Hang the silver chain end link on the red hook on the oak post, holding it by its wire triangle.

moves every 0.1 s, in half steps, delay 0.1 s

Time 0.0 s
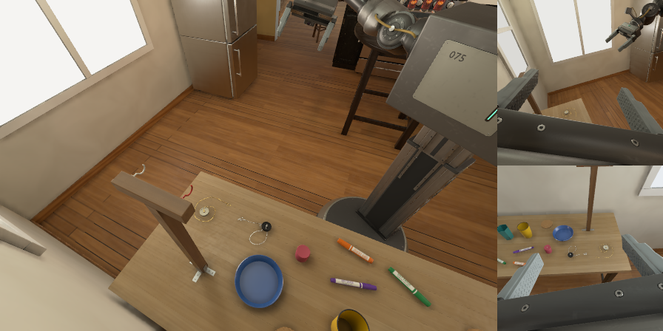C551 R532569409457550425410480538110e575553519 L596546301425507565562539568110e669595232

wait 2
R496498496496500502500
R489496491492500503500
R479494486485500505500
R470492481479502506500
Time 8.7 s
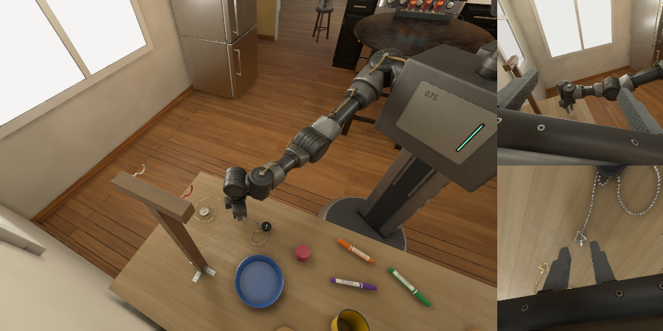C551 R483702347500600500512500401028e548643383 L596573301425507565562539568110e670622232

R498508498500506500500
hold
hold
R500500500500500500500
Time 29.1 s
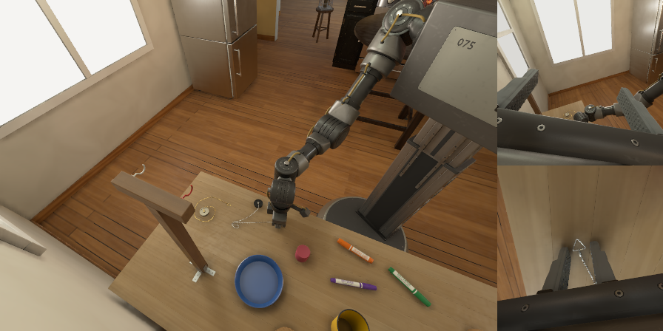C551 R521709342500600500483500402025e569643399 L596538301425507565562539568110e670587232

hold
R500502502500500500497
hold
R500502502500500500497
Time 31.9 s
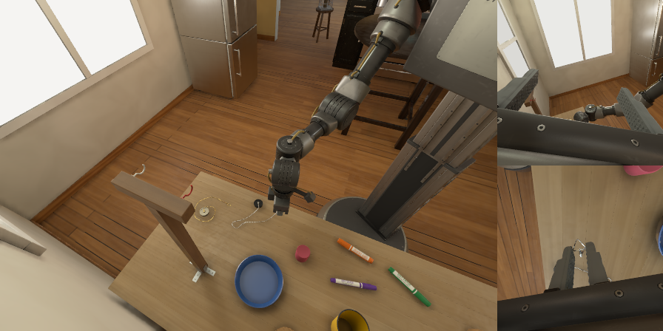C551 R521683343499600499482499402018e571622399 L596516301425507565562539568110e670564232

R475410506480508520500
R459386510467516529500
R446372517457526534500
R434364520449538533500
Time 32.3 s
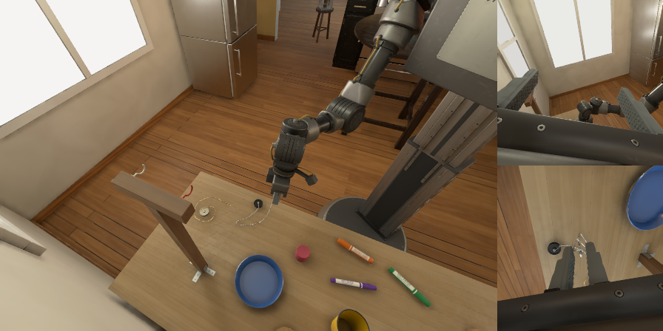C551 R513661344480596479474474407018e579628401 L596516301425507565562539568110e670564232

R428364521445546529500
R426366521446548517500
R424364519451548505500
R432364516461548492500
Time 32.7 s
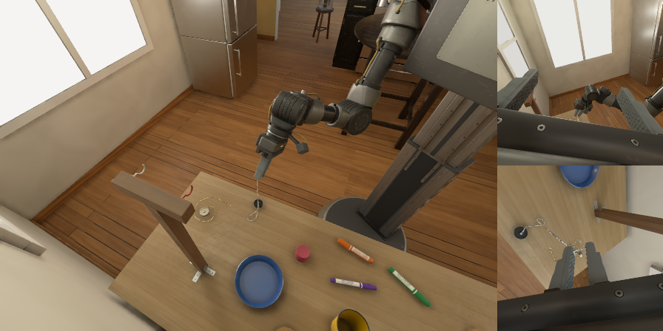C551 R499634348458580456453440435017e582627396 L596515301425507565562539568110e670564232

R443366513467548483500
R457366508470548477500
R470366503472546475500
R483368492474546473500
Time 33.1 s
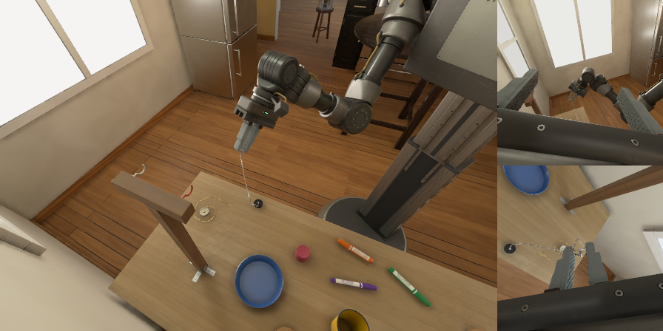C551 R489603350455577454425440473017e571614387 L596516301425507565562539568110e670564232

R488372481474546473500
R487388465472544473500
R482410452472544473500
R478442440471544471500
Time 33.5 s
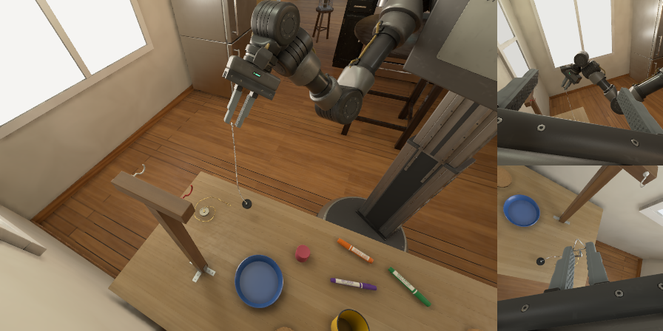C551 R487584343456577454412453506017e559601383 L596515301425507565562539568110e670564232

R472468431469542471500
R469488427467540469500
R469496425467538469500
R473502429471532471500
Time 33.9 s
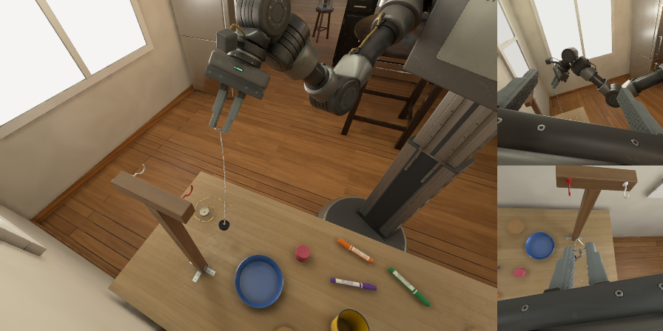C551 R481580329459576450411478540018e554591380 L596515301425507565562539568110e670564232

R476502435476524476500
R481500446482516482500
R484500458487510489500
R488500475491504493500
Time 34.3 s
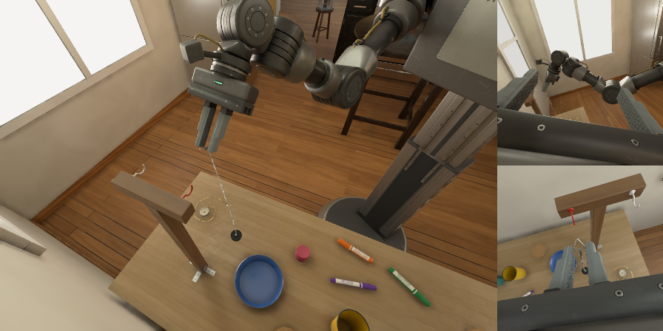C551 R477580317463575445415497553018e554583376 L596516301425507565562539568110e670564232

R493500485
R497500494
hold
hold
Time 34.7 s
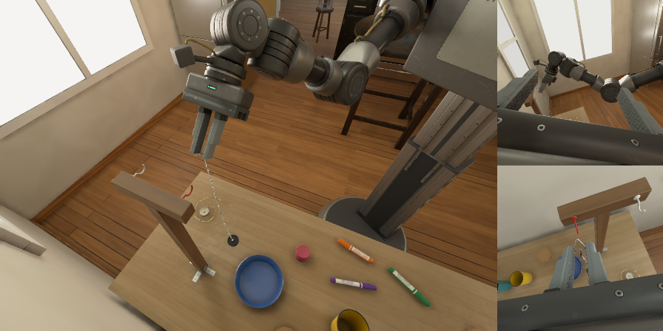C551 R476580315464575444415500553018e554581375 L596515301425507565562539568110e670564232

hold
hold
hold
hold
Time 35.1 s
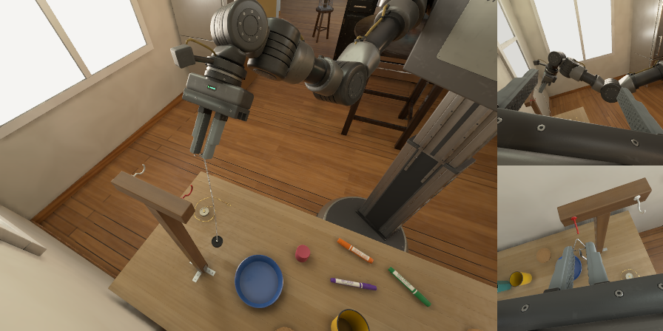C551 R476580315464574444415500553018e554581375 L596515301425507565562539568110e670564232

hold
hold
hold
hold
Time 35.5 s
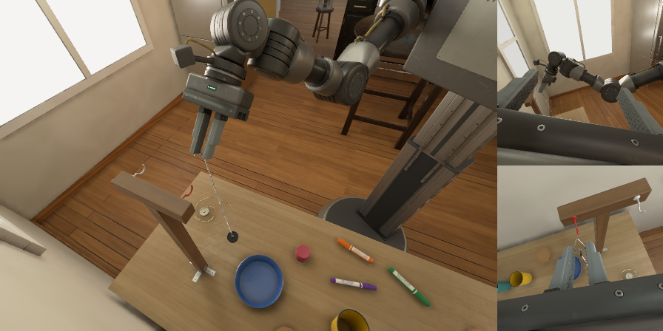C551 R476580315464574444415500553018e554581375 L596515301425507565562539568110e670564232

hold
hold
hold
hold
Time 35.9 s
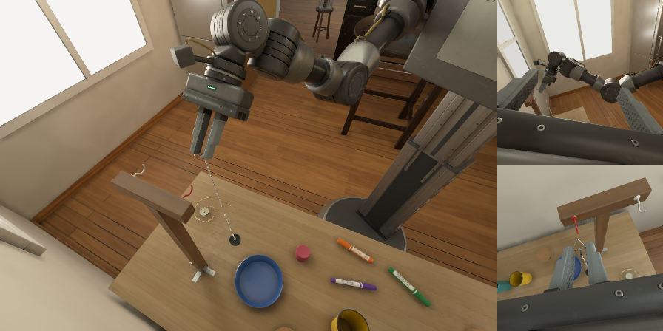C551 R476580315464574444415500553018e554581375 L596515301425507565562539568110e670564232

hold
hold
hold
hold
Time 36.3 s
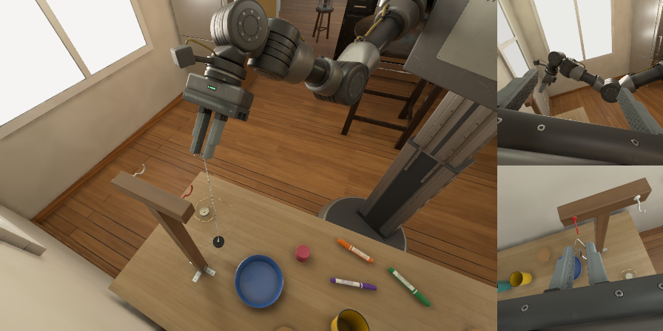C551 R476580315464574444415500553018e554581375 L596515301425507565562539568110e670564232

hold
hold
hold
hold
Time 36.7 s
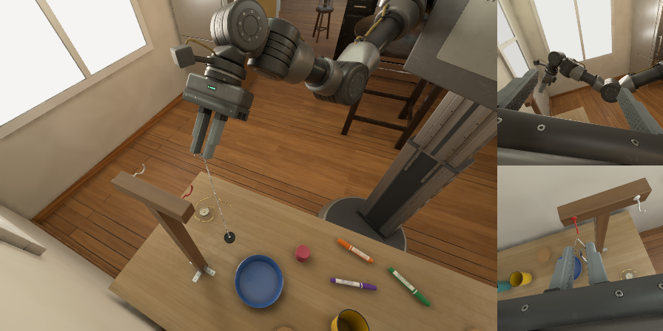C551 R476580315464574444415500553018e554581375 L596515301425507565562539568110e670564232

hold
hold
hold
hold
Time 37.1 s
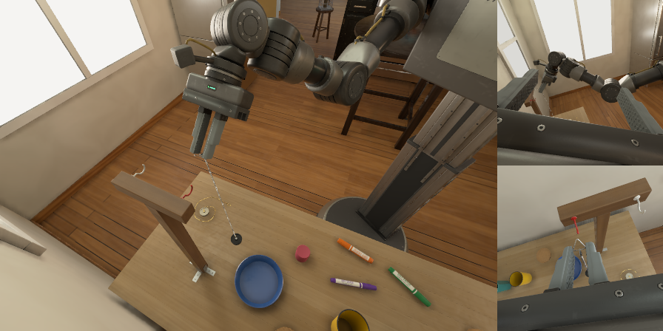C551 R476580315464574444415500553018e554581375 L596515301425507565562539568110e670564232

hold
hold
hold
hold
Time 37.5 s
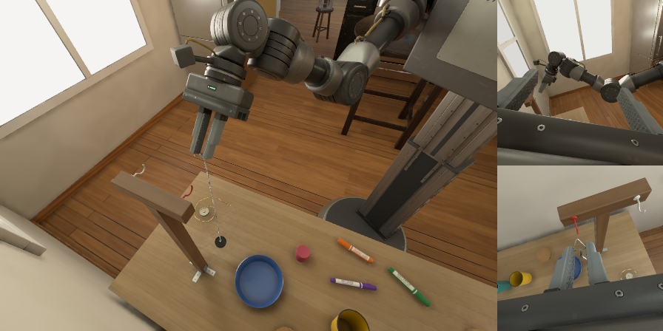C551 R476580315464574444415500553018e554581375 L596515301425507565562539568110e670564232

hold
hold
hold
hold
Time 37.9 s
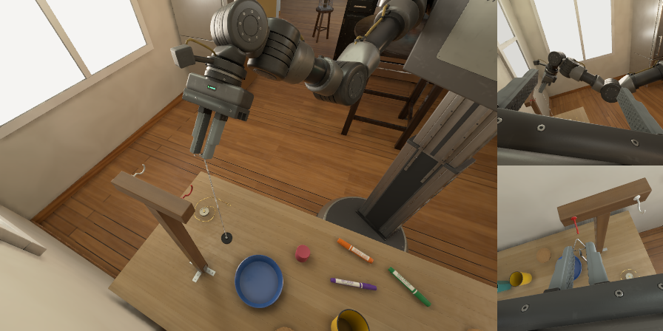C551 R476580315464574444415500553018e554581375 L596515301425507565562539568110e670564232

hold
hold
hold
hold
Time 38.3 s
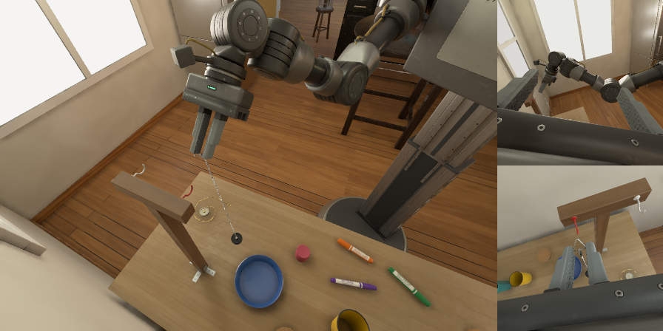C551 R476580315464574444415500553018e554581375 L596515301425507565562539568110e670564232

hold
hold
hold
hold
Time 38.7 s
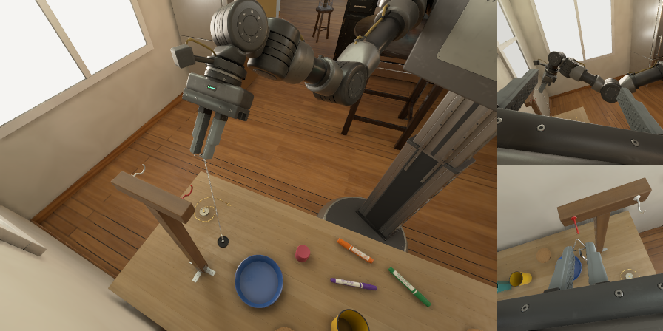C551 R476580315464574444415500553018e554581375 L596515301425507565562539568110e670564232

hold
hold
hold
hold
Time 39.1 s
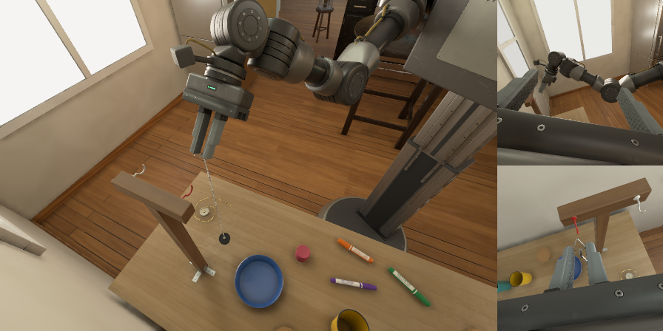C551 R476580315464574444415500553018e554581375 L596515301425507565562539568110e670564232

hold
hold
R497506494502500498500
R495512487504500496500
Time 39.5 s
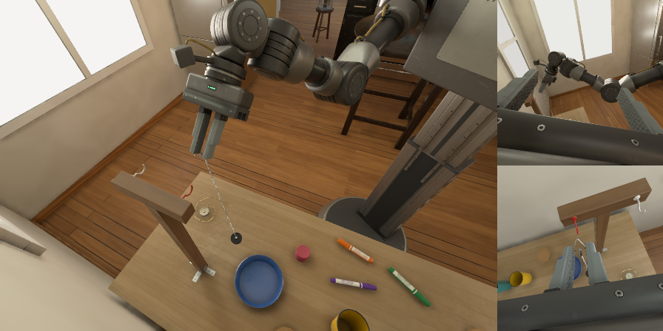C551 R475581314465575444415500553018e553581375 L596515301425507565562539568110e670564232

R493516485507500495500
R491518487509500495500
R491516487509502495500
R493516487507502495500
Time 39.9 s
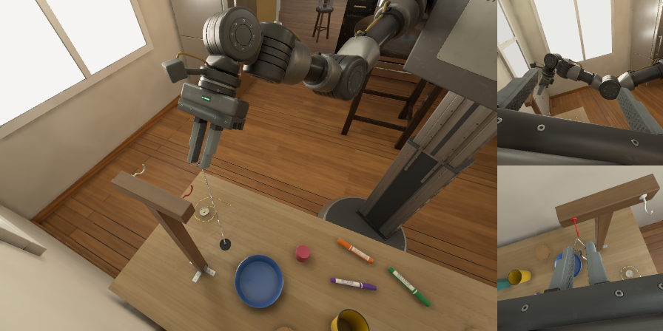C551 R474585311468580449416500554018e551576375 L596516301425507565562539568110e670564232

R493514487506500497500
R493516487506500497500
R491516485508502497500
R491514487507502495500
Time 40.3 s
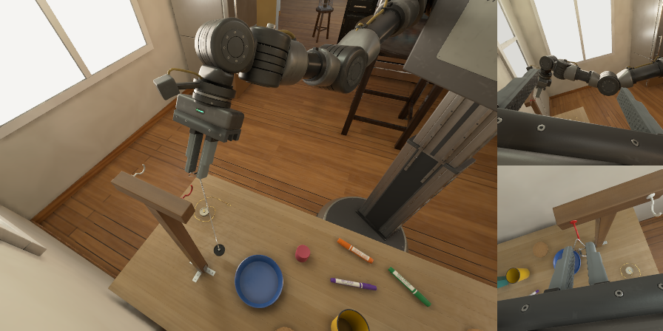C551 R472588309469583453416500554018e549570375 L596515301425507565562539568110e670564232

R495508493504500496500
hold
hold
hold
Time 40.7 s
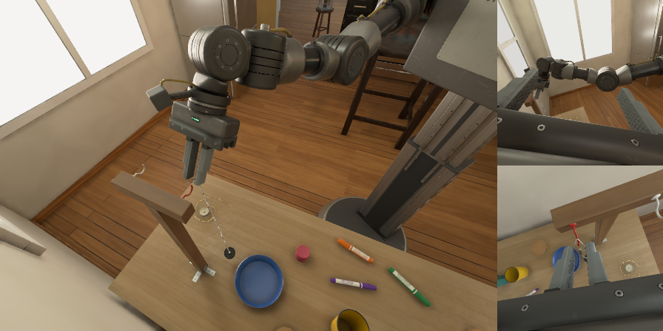C551 R471589308471584454416500554018e548567375 L596515301425507565562539568110e670564232

hold
hold
hold
hold
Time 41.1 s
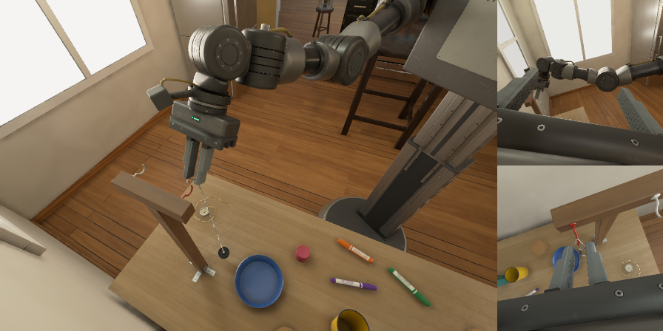C551 R472589308471584454416500554018e548567375 L596515301425507565562539568110e670564232

hold
hold
hold
hold
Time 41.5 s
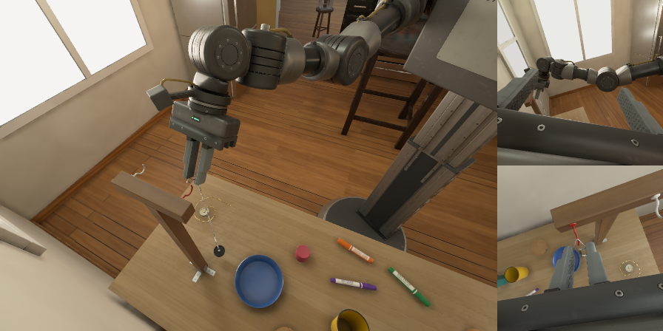C551 R472589308471584454416500554018e548567375 L596515301425507565562539568110e670564232

hold
R500502498
R498504496
R498506496
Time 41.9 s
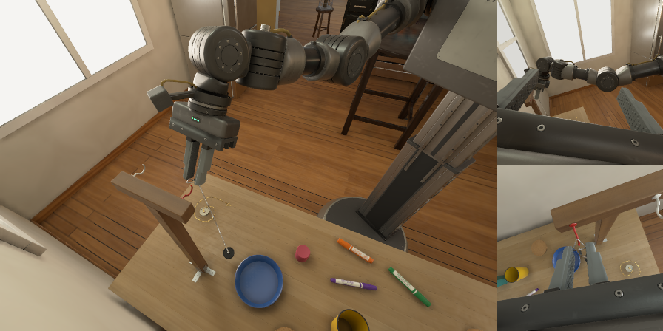C551 R471589307471584454416500554018e548567375 L596515301425507565562539568110e670564232

R500508498
R500510500
R500512500
R500512500496500502500
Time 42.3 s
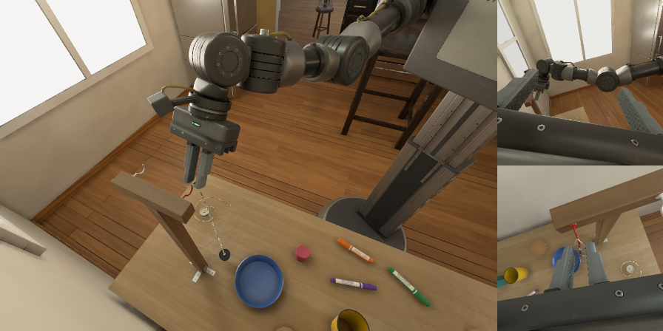C551 R471592307471584454416500554018e549567375 L596515301425507565562539568110e670564232

R500512500493500505500e503536506
R498510498491500507500
R498510498489500509500
R499508494485498509500
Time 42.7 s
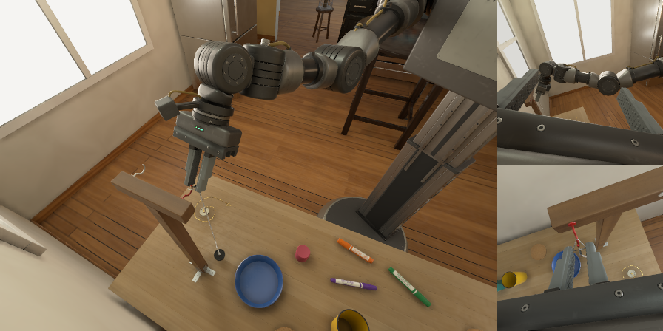C551 R471594306467580450416499554018e550575375 L596515301425507565562539568110e670564232

R499506494485500509500
R498502498489500507500
hold
hold
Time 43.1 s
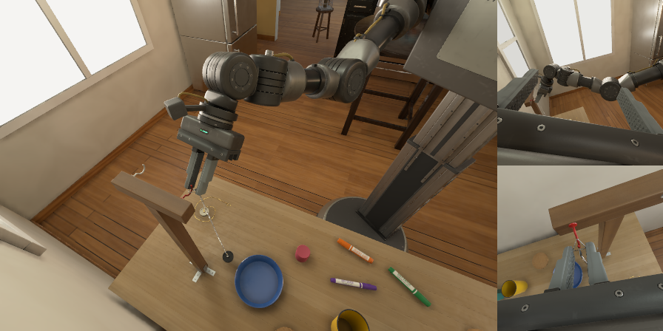C551 R471594306464574444416500554018e553580375 L596515301425507565562539568110e670564232

R500500500
hold
hold
hold
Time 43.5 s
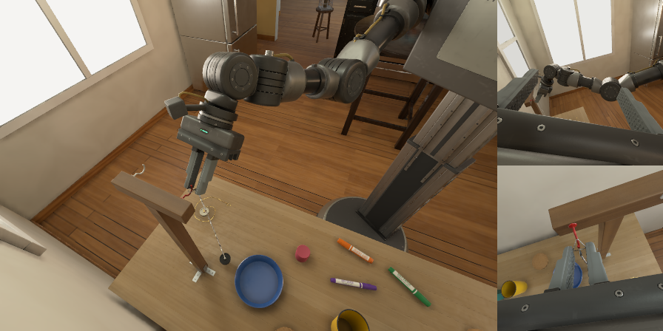C551 R471594306464574444416500554018e553580375 L596515301425507565562539568110e670564232

hold
hold
hold
hold
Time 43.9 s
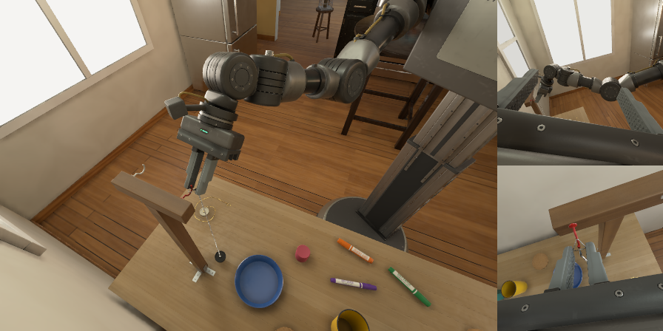C551 R471594306464574444416500554018e553580375 L596515301425507565562539568110e670564232

hold
hold
hold
hold
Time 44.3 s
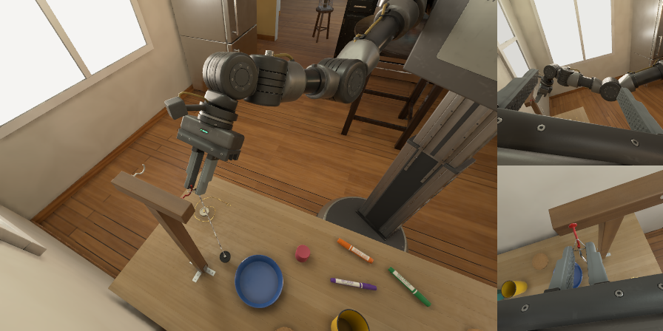C551 R471594306464574444416500554018e553580375 L596515301425507565562539568110e670564232

hold
hold
hold
hold
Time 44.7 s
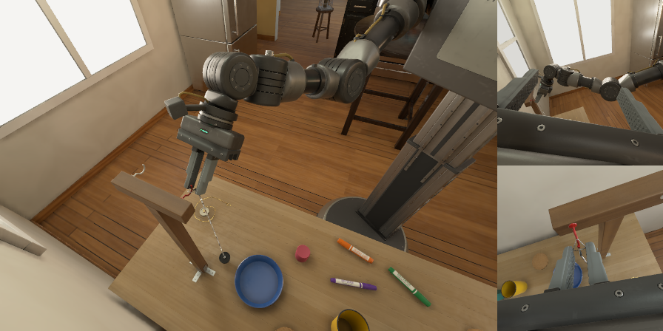C551 R471594306464574444416500554018e553580375 L596515301425507565562539568110e670564232

hold
hold
hold
R500500500500500500531
hold
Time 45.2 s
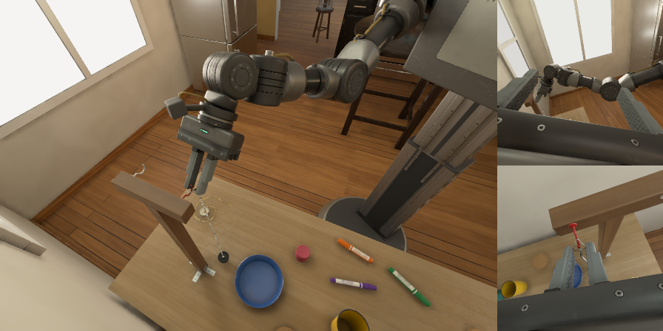C551 R471594306464574444416500554018e553580375 L596515301425507565562539568110e670564232

hold
hold
hold
hold
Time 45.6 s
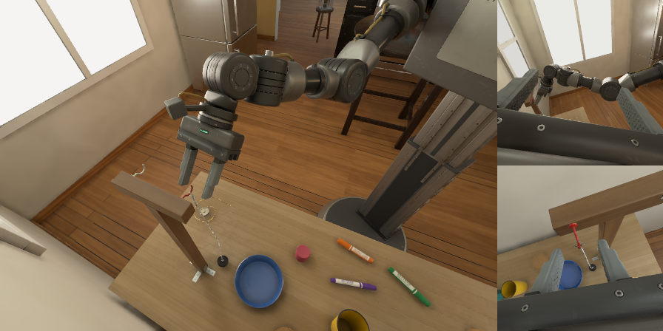C551 R471594306464574444416500554049e553580375 L596515301425507565562539568110e670564232

hold
R500498502
R502496504
R507492515498500500500
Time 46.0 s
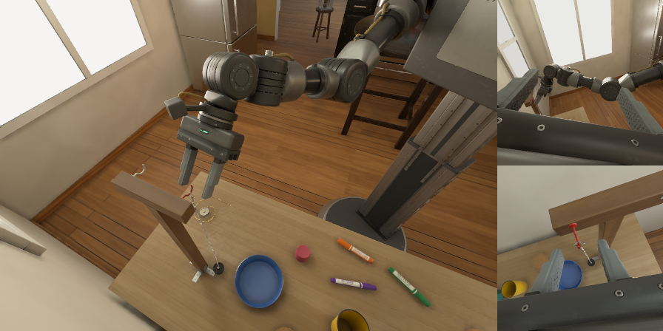C551 R471594306464574444416500554049e553580375 L596515301425507565562539568110e670564232

R514486525496500502500
R522478540496500504500
R527468553496500504500
R528466559494500503500
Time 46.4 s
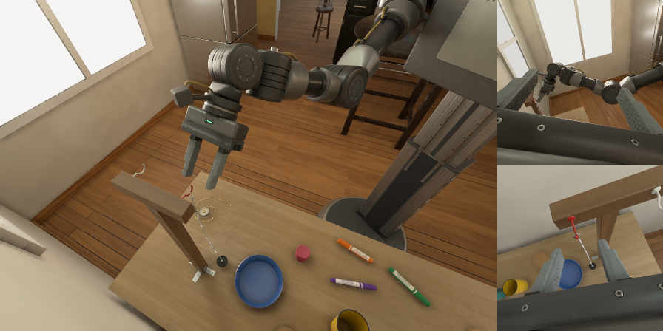C551 R474591312463572442416500554049e556588376 L596516301425507565562539568110e670564232

R529466557494500503500
R523474548496500504500
R519480536496500502500
R510488521
